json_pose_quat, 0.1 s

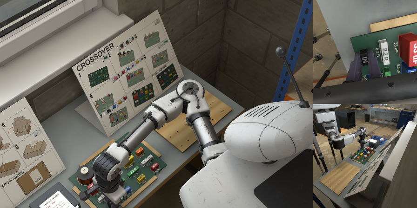R 523 220 790, 1 0 -100, 99 13 1, 13. Base. Camera -130 546 2180, 50 -39 -77, -61 -79 0
{"arm": {"position": [0.523, 0.220, 0.790], "rotation": [0.002, 0.661, 0.750, 0.002], "gripper": 0.013}, "base": [0.000, 0.000, 0.000]}

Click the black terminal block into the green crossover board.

{"arm": {"position": [0.522, 0.219, 0.790], "rotation": [0.001, 0.662, 0.750, 0.000], "gripper": 0.000}}
